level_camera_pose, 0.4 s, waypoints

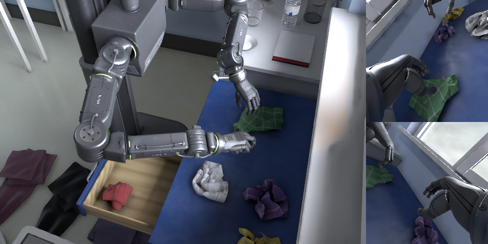R 168 957 683, 45 88 13, 85 -47 24, 36, tips 13 15 104, 20 63 105, 5 64 105, -8 34 55, -18 33 50. L 199 1004 893, 6 100 -8, -60 10 79, 36, tips 13 -15 104, 17 -64 105, 3 -64 105, -11 -64 102, -23 -65 92. Base. Camera 1217, -2 77 64, 100 3 0
R542739421545588513585453524036t500500500i500500500m500500500r500500500l500500500 L550751473506600492440510579036t500500500i500500500m500500500r500500500l500500500 B500500500

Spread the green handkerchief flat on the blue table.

Ri500501500 L576744508500600500423500564036t500501500i500499501
